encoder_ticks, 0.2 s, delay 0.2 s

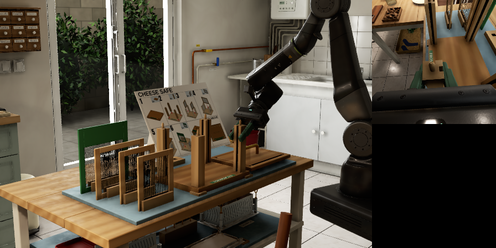R joints -24 26 102 64 65 60, 347 293 155, -24 79 -57, 96 29 0, 30. Torso joints 461. Base. Camera -988 1237 535, 85 -48 -20, -49 -87 0
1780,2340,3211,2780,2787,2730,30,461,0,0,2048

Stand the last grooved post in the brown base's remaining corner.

1780,2342,3211,2780,2785,2727,50,460,0,0,2048
